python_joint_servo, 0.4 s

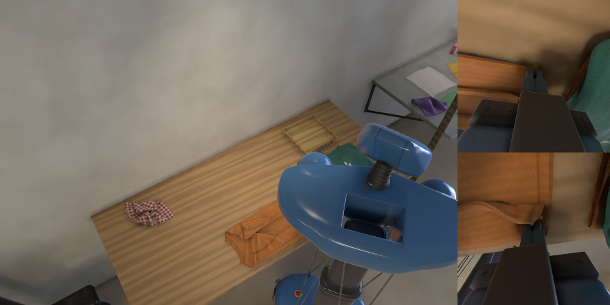R joints -39 12 73 0 -85 -12, 410 49 817, 0 0 -100, 77 -64 0, 4. L joints -1 24 56 0 -80 51, 565 207 817, 0 0 -100, 77 -64 0, 5. Torso joints 787. Base. Camera -871 209 2741, 60 22 -77, 31 -95 -3
right.servo_j([-0.678, 0.205, 1.281, -0.003, -1.487, -0.202])
right.gripper.move(0.004)
left.servo_j([-0.016, 0.415, 0.974, 0.002, -1.388, 0.895])
left.gripper.move(0.005)
torso.move(0.787)
base.move(0.000, 0.000, 0.000)

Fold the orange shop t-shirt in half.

right.servo_j([-0.687, 0.203, 1.279, -0.004, -1.480, -0.192])
right.gripper.move(0.006)
left.servo_j([-0.010, 0.406, 0.981, 0.003, -1.390, 0.889])
